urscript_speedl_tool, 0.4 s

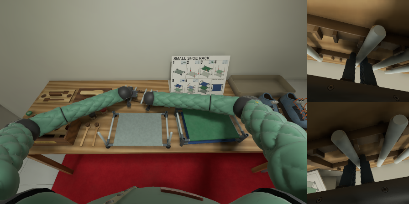R 16 761 675, 16 71 69, -97 0 23, 10. L -155 761 717, 16 71 68, -97 0 23, 10. Base. Head 0 50. Camera 1560, 0 77 63, 100 0 0

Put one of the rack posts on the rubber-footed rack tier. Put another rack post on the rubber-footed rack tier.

speedl(in_tool([-0.029, -0.025, -0.074, 0.01, 0.35, 0.04]), a=5) # right
rq_move(254) # right
speedl(in_tool([-0.013, 0.019, -0.089, 0.00, 0.34, -0.16]), a=5) # left
rq_move(254) # left
set_base([0.000, 0.000, 0.000])
set_head([0.00, 0.00])
